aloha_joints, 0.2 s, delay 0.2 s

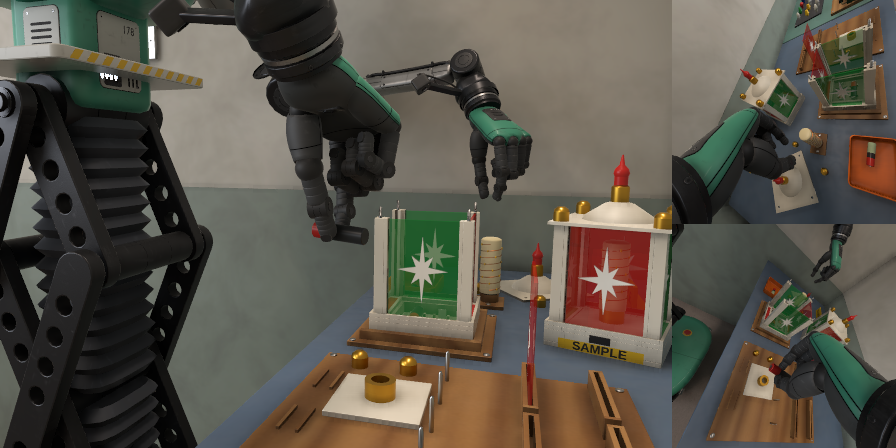R joints 30 62 -56 108 85 -48 -49, 378 -171 970, 4 0 -100, 22 97 1, 1, tips 15 37 124, 16 61 126, 7 45 62, -10 43 56, -22 42 51. L joints 18 37 -13 84 65 -71 -49, 488 283 972, -2 2 -100, -61 79 3, 9, tips 15 -30 125, 15 -64 125, 6 -44 74, -10 -40 66, -21 -39 60. Torso joints 450. Base. Camera 523 -604 1028, -31 94 -13, 95 31 0
[0.317, 0.647, -0.226, 1.474, 1.138, -1.242, -0.847, 0.09, 0.015, -0.030, 0.125, 0.015, -0.064, 0.125, 0.006, -0.044, 0.074, -0.010, -0.040, 0.066, -0.021, -0.039, 0.060, 0.526, 1.078, -0.972, 1.888, 1.490, -0.846, -0.851, 0.01, 0.015, 0.037, 0.124, 0.016, 0.061, 0.126, 0.007, 0.045, 0.062, -0.010, 0.043, 0.056, -0.022, 0.042, 0.051, 0.450, 0.000, 0.000, 0.000]

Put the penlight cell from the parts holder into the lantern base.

[0.314, 0.647, -0.226, 1.478, 1.135, -1.240, -0.843, 0.09, 0.015, -0.030, 0.125, 0.015, -0.064, 0.125, 0.006, -0.044, 0.074, -0.010, -0.040, 0.066, -0.021, -0.039, 0.059, 0.396, 0.965, -0.921, 2.107, 0.628, -0.820, 0.232, 0.00, 0.017, 0.049, 0.120, 0.018, 0.049, 0.122, 0.007, 0.045, 0.062, -0.011, 0.043, 0.055, -0.022, 0.042, 0.051, 0.450, 0.000, 0.000, 0.000]
